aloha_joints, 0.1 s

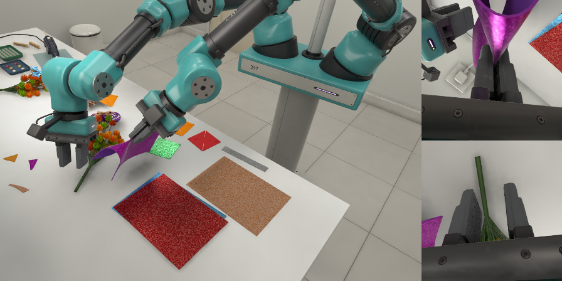R joints 1 77 32 -11 52 151, 910 -249 796, 31 18 -93, 50 -87 0, 28. L joints -24 66 77 -26 3 50, 808 -134 862, 53 -48 -70, 6 84 -53, 3. Camera 1179 277 1286, -67 -40 -62, -55 83 6
[-0.413, 1.154, 1.342, -0.455, 0.047, 0.864, 0.03, 0.015, 1.349, 0.565, -0.184, 0.911, 2.641, 0.30]

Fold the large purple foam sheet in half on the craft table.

[-0.414, 1.163, 1.401, -0.492, -0.115, 1.019, 0.00, 0.014, 1.344, 0.579, -0.191, 0.911, 2.652, 0.30]
